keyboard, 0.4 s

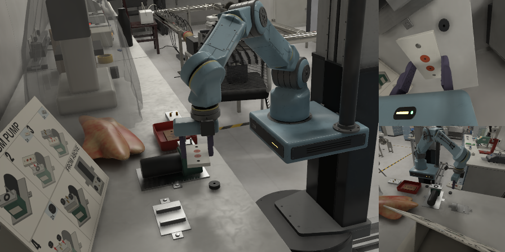R 12 445 870, 0 100 0, 100 0 5, 53. Camera 570, -3 40 92, 100 8 0

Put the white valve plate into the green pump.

> a15 r23 w82 q7 x9
